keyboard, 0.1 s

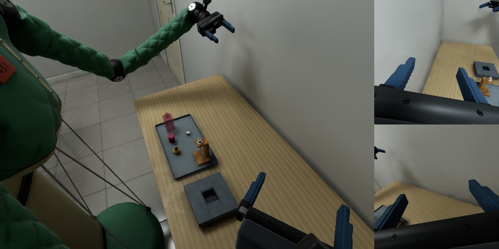R 143 333 150, 54 19 82, 84 -4 -55, 110. L 115 354 868, 52 22 -82, -85 22 -48, 75. Camera 739, -8 70 71, 99 11 0

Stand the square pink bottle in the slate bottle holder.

L> a19 f15 s8 i2 j2 x1
